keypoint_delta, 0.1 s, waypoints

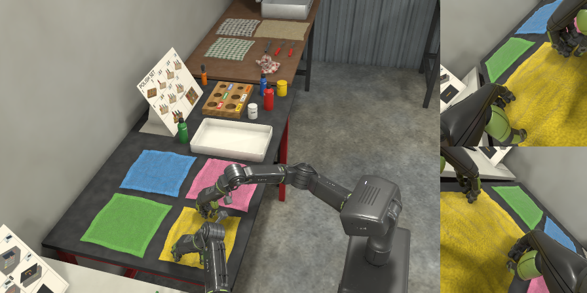R -117 1189 1106, -1 100 1, -100 -1 7, 7, tips 15 37 124, 21 58 125, 4 59 126, -12 53 122, -27 56 109. L -171 1190 914, -1 100 1, 88 1 -48, 65, tips 15 -8 125, 21 -86 126, 4 -89 125, -13 -85 122, -26 -83 111. Base. Camera 1206, -4 61 79, 100 6 0

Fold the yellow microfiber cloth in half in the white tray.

R500501500505500500496500500t500499500i500501499m500500500r500501500l500500500 L501505500452500524548501472t503463493i500523498m500516499r500509500l499505498
